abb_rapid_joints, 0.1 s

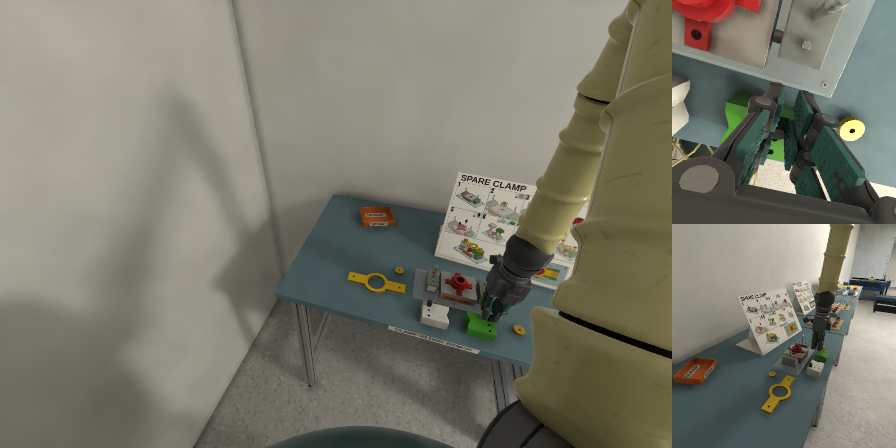R joints 150 29 -45 132 31 -7 -42, 352 -589 53, 1 0 -100, -65 -76 0, 13. Torso joints 689. Base. Camera 129 -34 698, 72 -30 -63, -39 -92 0
MoveAbsJ [149.7,28.8,-45.2,132.4,31.5,-7.5,-42.3], vmax, fine, tool0;
g_MoveTo 12.5;
Set_torso [688.6];
Set_base [0.0,0.0,0.0];

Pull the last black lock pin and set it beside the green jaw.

MoveAbsJ [149.7,28.7,-45.2,132.4,31.5,-7.7,-42.3], vmax, fine, tool0;
g_MoveTo 23.7;
